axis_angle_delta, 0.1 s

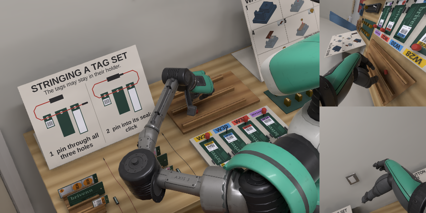R 457 -237 1324, 80 49 -34, 59 -75 31, 96, tips 15 -12 123, 21 106 124, 4 106 125, -13 107 122, -28 104 102. L 508 -90 930, 45 -16 -88, 43 90 6, 11, tips 15 -29 124, 15 -65 125, 6 -44 74, -10 -40 66, -22 -39 59. Camera -266 766 1995, 54 -49 -69, -71 -70 -7

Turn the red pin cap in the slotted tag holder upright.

right position: 0.0 0.0 0.0; rotation: -0.74 -0.56 -0.37 0.1
left position: -0.2 -0.1 -0.1; rotation: -0.08 -0.25 0.96 9.3; gripper: 1.1; thumb: 0.0 0.1 0.0; index: 0.0 -0.1 -0.1; middle: 0.0 0.0 0.0; ring: 0.0 0.0 0.0; little: 0.0 0.0 0.0
